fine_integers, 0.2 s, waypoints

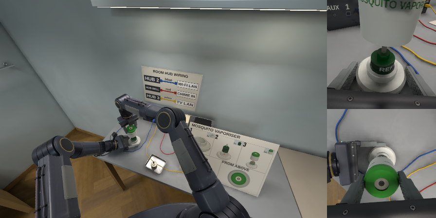R 612 54 143, 0 0 -100, 41 -91 0, 59. L 610 55 15, 28 -88 -37, -95 -30 1, 87. Base. Camera 57 -20 768, 73 -19 -66, -25 -97 0
61210,5383,14341,30720,6529,45,5930,61037,5500,1536,17502,-12754,11764,8650,0,0,0

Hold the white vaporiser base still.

61209,5396,14303,30703,6597,34,4957,61109,5494,1637,17497,-12765,11771,7653,-4,-4,-1
